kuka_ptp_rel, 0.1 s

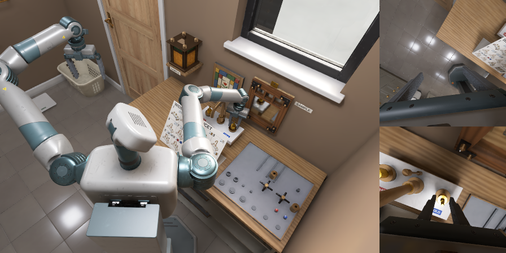R joints 87 -10 108 81 90 71 135, 633 -481 115, -1 0 -100, -45 -90 0, 43. L joints 129 45 -112 90 -63 97 -139, 605 323 514, 0 0 -100, 0 -100 0, 128. Torso joints 826. Base. Camera -328 -185 1279, 63 -1 -78, 2 -100 2

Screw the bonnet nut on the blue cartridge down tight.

R: PTP_REL {A1 1.22, A2 -0.30, A3 -0.64, A4 0.74, A5 -0.89, A6 1.00, A7 -0.11}
